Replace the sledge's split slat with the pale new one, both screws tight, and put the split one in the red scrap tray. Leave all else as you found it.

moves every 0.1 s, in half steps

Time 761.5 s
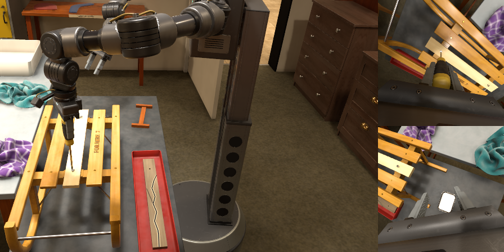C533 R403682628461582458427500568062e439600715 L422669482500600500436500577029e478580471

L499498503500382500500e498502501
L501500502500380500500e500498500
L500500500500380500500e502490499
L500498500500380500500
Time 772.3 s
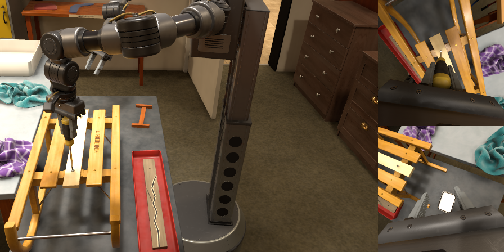C533 R403682628461582458427500568062e439600715 L422669483500600500406500534029e478580471

L500498500500380500500e502492499
L500498500500380500500
L500500500500380500500e500498500
L500498500500380500500
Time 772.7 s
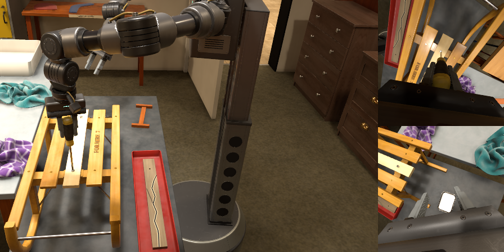C533 R403682628461582458427500568062e438600715 L422669482500600500413500451029e478580471

L500498500500380500500
L502500499500378500500e500500500
L500500500501380502500e502494499
L499498503501380502500
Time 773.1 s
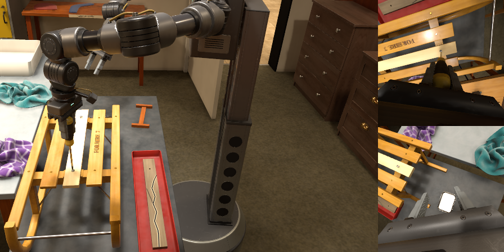C533 R403682628461582458427500568062e439600715 L422669482500600500481500402029e478579471

L501500502500378500500e500500500
L502498499500380500500e500496500
L500500500500388500500
L500506500500426500500
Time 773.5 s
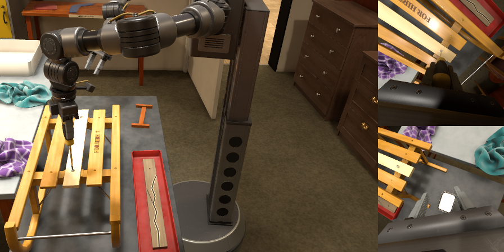C533 R403682628461582458427500568062e439600715 L422669482500600500558500419029e478580471

L503512501500478500500
L500508500500544500500e500494500
L500504500500592500500e497486503
L500504500500616500500
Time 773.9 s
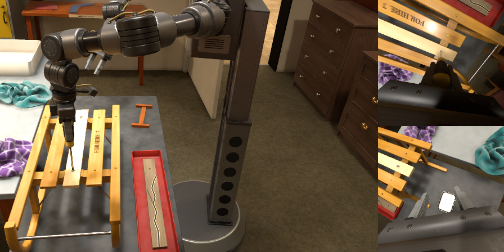C533 R403682628461582458427500568062e438600715 L422670483500600500524500403029e478580472

L500504500500622500500
L500504500500622500500
L500504500500622500500
L500504500500622500500
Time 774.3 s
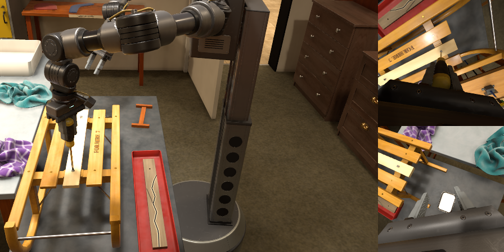C533 R403682628461582458427500568062e438600715 L422670483500600500442500419029e478578472

L500504500500622500500
L500504500498622501500e495486504
L500504500498622501500e495490504
L499504498500622500500
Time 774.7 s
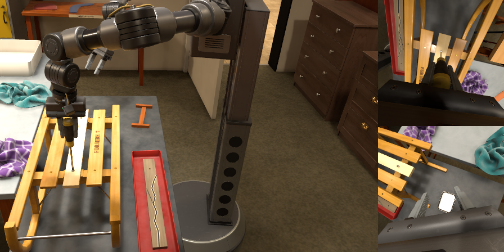C533 R403682628461582458427500568062e439600715 L422670483500600500400500492029e477576472

L499504498500622500500
L499504498500622500500e503510497
L500504500498622501500
L500504500501620502500
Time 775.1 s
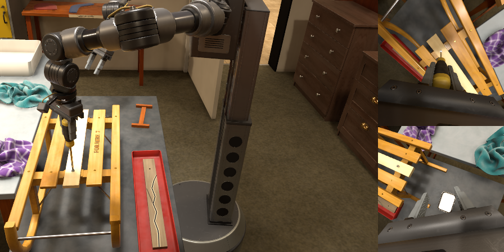C533 R403682628461582458427500568062e439600715 L423670483500600500430500571029e477576472

L499504498501622502500
L497504499500622500500
L497504499500622500500e503510497
L498504501500620500500
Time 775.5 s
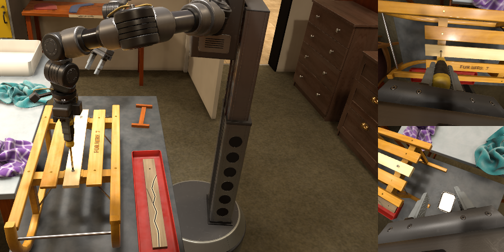C533 R403682628461582458427500568062e439600715 L422670483501600499509500600029e476576473

L499504498501622502500
L500504500501622502500
L500504500501614502500e506508495
L498504501500572500500
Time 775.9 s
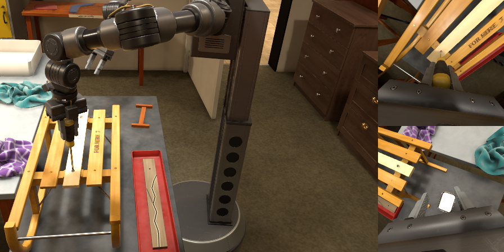C533 R403682628461582458427500568062e439600715 L423670483500600499579501562029e477576472

L497504499502528499500
hold
L500504500501500502500
hold
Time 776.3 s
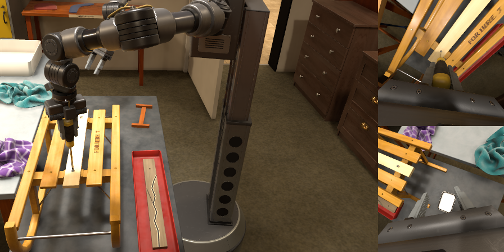C533 R403682628461582458427500568062e439600715 L423670482500600499582500557029e477576472

hold
L498496501500496500500
L498488501500486500500
L498488501501450502500
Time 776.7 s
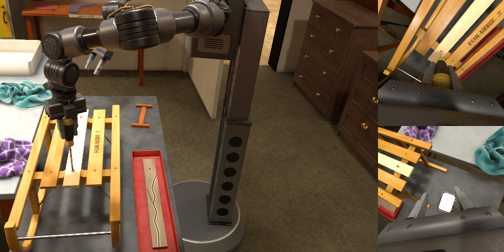C533 R403682628461582458427500568062e439600715 L422669482500600500577500564029e477576472

L501494502501412502500
L503500501500390500500
L502500499500380500500
L500500500500380500500
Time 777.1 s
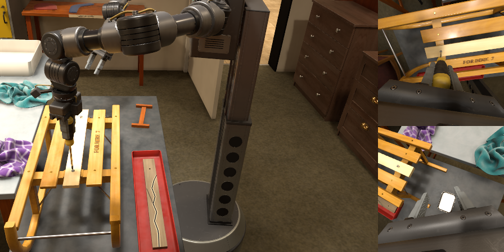C533 R403682628461582458427500568062e439600715 L422669483500600500509500600029e478579471

L500500500500378500500e503508497
L500500500500378500500
L500498500500378500500e500496500
L501498502500380500500
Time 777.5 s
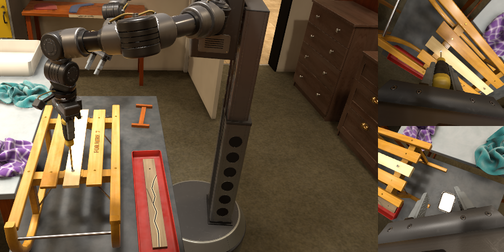C533 R403682628461582458427500568062e439600715 L422669482500600500430500571029e478580471

L499498503500378500500e500498500
L500500500500380500500e500494500
L500500500500380500500
L500498500500378500500
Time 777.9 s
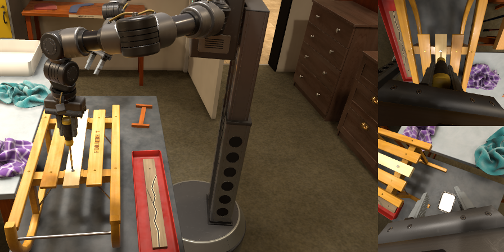C533 R403682628461582458427500568062e439600715 L422669483500600500400500492029e478580471

L500500500500378500500e500498500
L500498500500380500500
L501498502500380500500e500502500
L503500501500378500500e502494499
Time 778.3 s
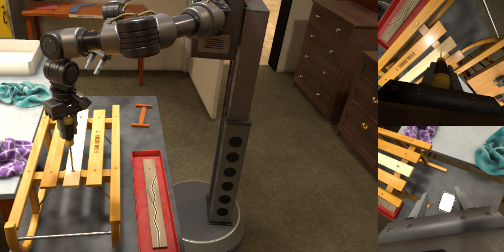C533 R403682628461582458427500568062e438600715 L422669483500600500441500419029e478580471

L500500500500378500500
L500498500500378500500
L502498499500378500500e502496499
L502498499501380502500
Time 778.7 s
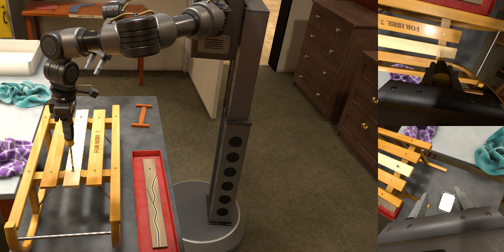C533 R403682628461582458427500568062e438600715 L422669482500600500524500403029e478580471

L500500500501386502500e502500499
L501508502500428500500
L500510500500470500500
L500508500
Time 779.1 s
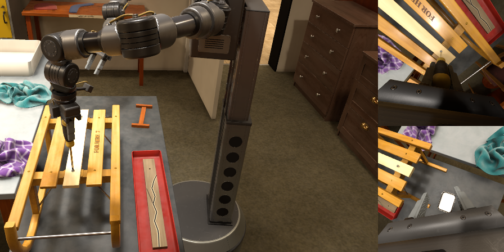C533 R403682628461582458427500568062e439600715 L422670482500600500563500422029e478581471

hold
hold
L501504502500546500500
L500504500500590500500
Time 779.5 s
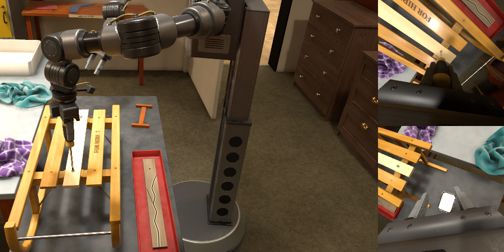C533 R403682628461582458427500568062e439600715 L422670483500600500546500411029e478581471

L500504500500612500500e495488504
L500504500500614500500
L500504500500614500500
L500504500500612500500
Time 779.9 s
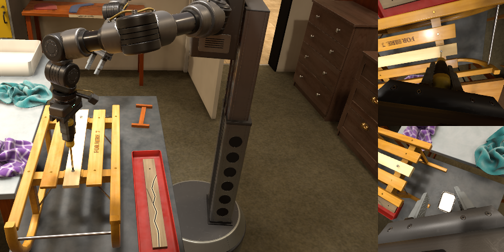C533 R403682628461582458427500568062e439600715 L422670483499600500468500405029e478578472

L500504500499614498500e495490504
L500504500500614500500
L500504500500614500500
L499504498500614500500
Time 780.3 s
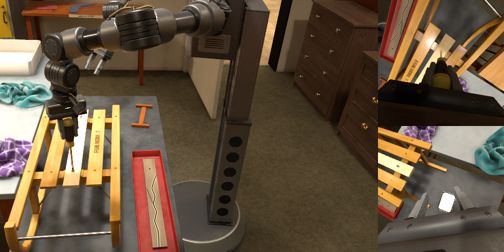C533 R403682628461582458427500568062e439600715 L422671483500600500409500458029e477576472

L499504498500614500500
L499504498498610501500e500502500
L500504500498596501500
L499504498500584500500
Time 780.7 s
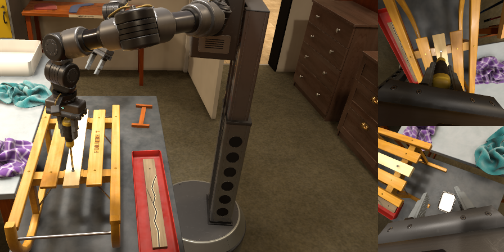C533 R403682628461582458427500568062e439600715 L422671483500600500404500529029e477576472

L499504498500576500500
L499504498500574500500
L500504500501574502500e505510496
L499504498501574502500
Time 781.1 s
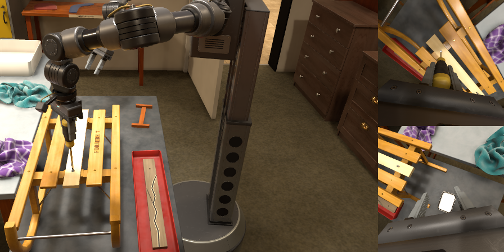C533 R403682628461582458427500568062e439600715 L422671483500600500432500573029e477576473

L499504498501574502500
L499506498501574502500
L498506501498574501500e503510497
L498506501500572500500
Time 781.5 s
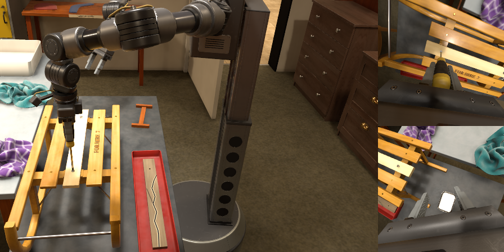C533 R403682628461582458427500568062e439600715 L423671483500600499478501597029e477576472

L497506499500572500500
L499506498503574501500
L499506498501574502500
L499506498501576502500e505508496
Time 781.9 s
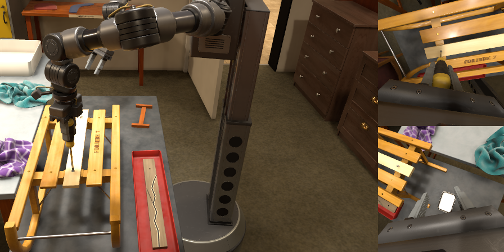C533 R403682628461582458427500568062e439600715 L423671483500600500529500596029e477576472

L497506499500574500500
L497506499500574500500
L497506499501574502500
L498506501501574502500
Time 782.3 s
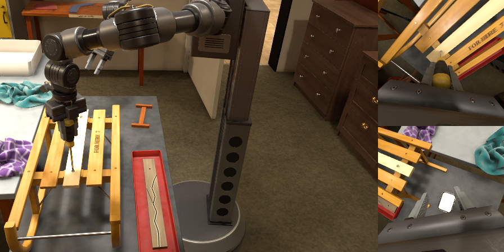C533 R403682628461582458427500568062e439600715 L423671482500600499573500568029e477576472

L498506501501574502500e500506500
L497506499502574499500
L497506499502574499500
L500506500503576501500
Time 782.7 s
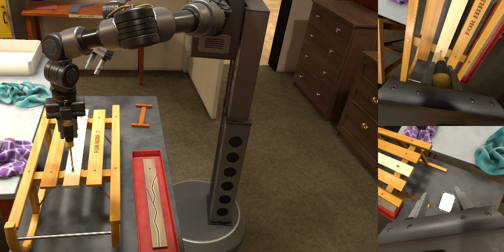C533 R403682628461582458427500568062e439600715 L422671482500600499597500524029e476576473

L500506500501576502500
L500506500501572502500
L498506501502550499500
hold
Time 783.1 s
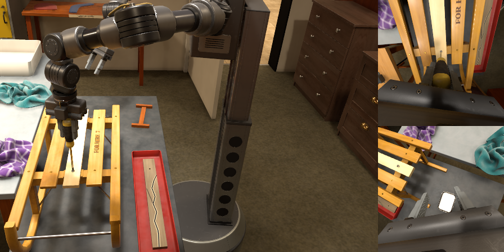C533 R403682628461582458427500568062e439600715 L422671482500600500599500486029e476575473

hold
L500506500
hold
L500496500501502502500
L500488500501492502500
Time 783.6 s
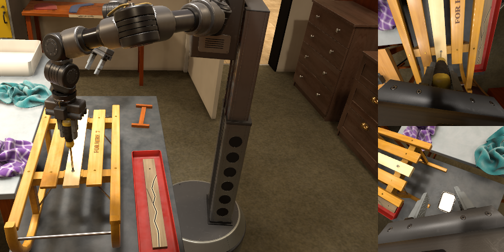C533 R403682628461582458427500568062e439600715 L422671482500600500599500485029e476575473

L500488500500456500500
L499490503500418500500
L502498504500396500500e503510497
L501500502501388502500
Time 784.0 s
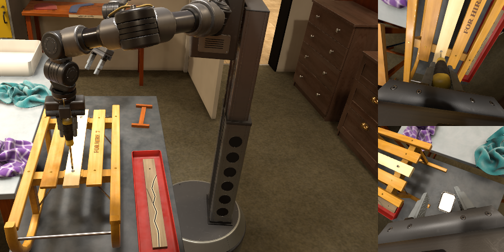C533 R403682628461582458427500568062e439600715 L422669483500600500594500534029e477576472

L500500500500386500500
L502500499500386500500
L500500500500388500500e500504500
L502500499500394500500
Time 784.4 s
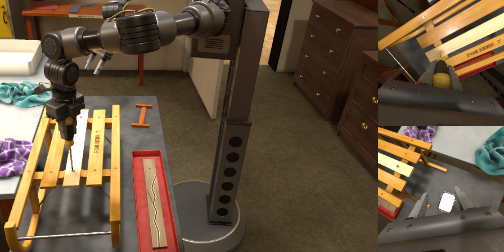C533 R403682628461582458427500568062e439600715 L422670482500600500540500592029e478578472

L501504502500432500500
L501510502500472500500
L500510500
hold
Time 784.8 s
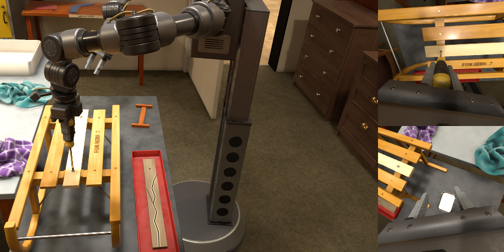C533 R403682628461582458427500568062e438600715 L422671483500600500510500600029e477579472

hold
hold
L498504501500534500500
L498504501500568500500
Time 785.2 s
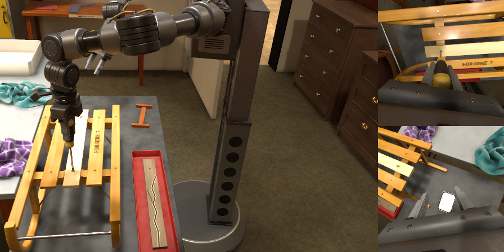C533 R403682628461582458427500568062e438600715 L422671482500600500517500598029e477579472

L498504501501580502500
L500506500501580502500
L499500498500498500500
hold
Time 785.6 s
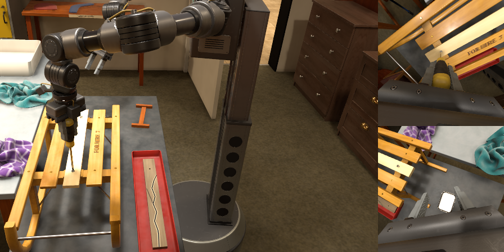C533 R403682628461582458427500568062e438600715 L422671482500600500548500588029e477578472

hold
hold
hold
L500494500
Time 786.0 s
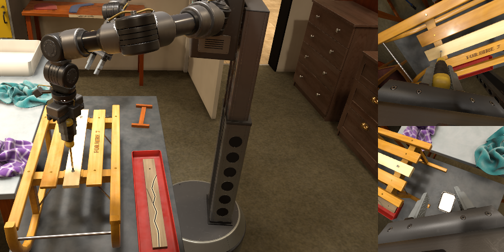C533 R403682628461582458427500568062e439600715 L422671482501600500541500591029e477579472

L499488503
L499480507500492500500
L497472517500480500500
L494468536500460500500
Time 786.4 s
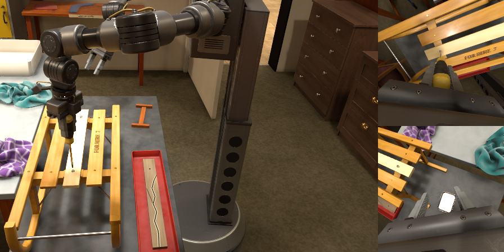C533 R403682628461582458427500568062e438600715 L422667484500600500535500594029e477577472

L492468554500440500500e482480515
L489474573500418500500e471474524
L484480586500400500500e464470532
L483486593500392500500e457480537
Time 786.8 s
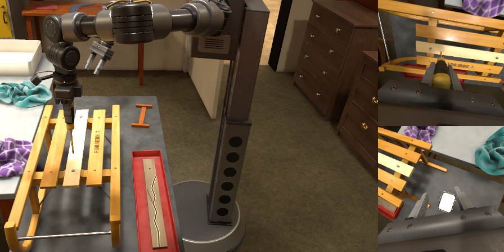C533 R403682628461582458427500568062e439600715 L419662497500600500481500598029e472573476

L483488593500390500500e456486539
L485492592500392500500e453488546
L486498590500392500500e453492547
L485500592500390500500e451490553
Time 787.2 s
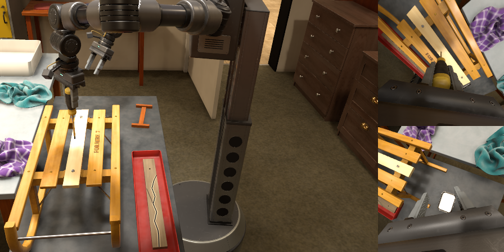C533 R403682628461582458427500568062e438600715 L416660517500600500417500556029e463570485

L485500592500392500500e454490554
L483498593501390502500e455496555
L485500592501390502500e455494562
L485500592501390502500e458494563
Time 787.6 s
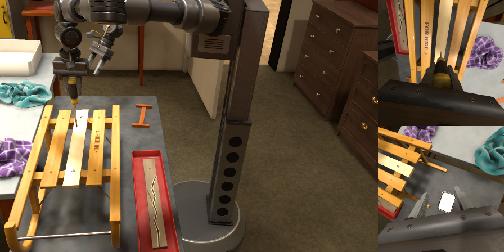C533 R403682628461582458427500568062e438600715 L412660536500600500402500482029e453569497

L484498591500392500500e459504565
L484498591500392500500e461502568
L486500590501394502500e464500571
L485500584501400502500e470504564
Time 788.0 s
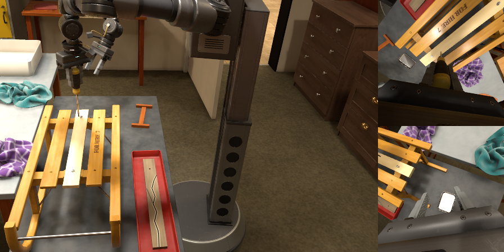C533 R403682628461582458427500568062e438600715 L408660555500600499442499418029e444569511

L488500571503416501500e475506557
L491500552503438501500e484492547
L495502533500458500500
L498498514500478500500
